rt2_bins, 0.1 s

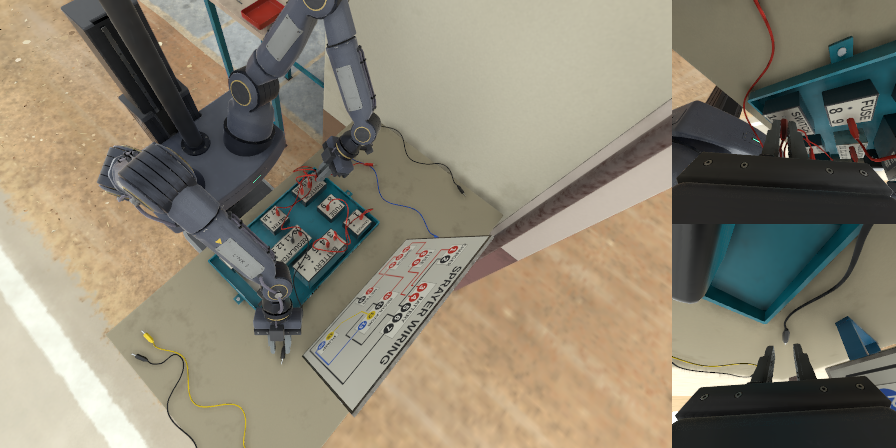R 605 -232 43, 41 -43 -80, 73 69 0, 26. L 334 190 67, -28 -48 -83, 87 -49 -1, 10. Base. Camera 689 -186 946, -22 31 -93, 73 68 5

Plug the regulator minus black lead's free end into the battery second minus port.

0 129 128 127 128 128 128 194 128 128 128 128 128 128 255 128 128 128
